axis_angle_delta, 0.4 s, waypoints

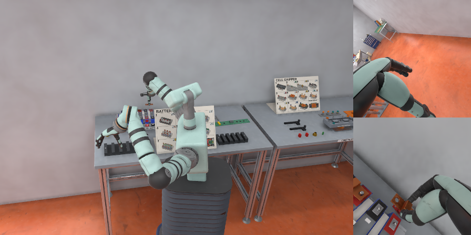R 346 -667 150, 0 0 -100, 23 -97 0, 8, tips 13 24 104, 13 52 105, 5 38 53. L 400 299 456, 0 1 -100, -100 0 0, 81, tips 13 10 103, 18 -89 104, 3 -90 105. Base. Camera 84 1383 1287, 2 -85 -52, -100 -4 4

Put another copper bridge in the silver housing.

right position: 0.5 2.0 -1.2; rotation: -0.06 0.19 -0.98 0.4; gripper: 0.0; thumb: 0.1 1.0 -0.2; index: 0.2 -0.9 -0.3; middle: 0.0 0.0 0.1
left position: 0.0 0.1 0.0
base: 0.0 0.0 0.0
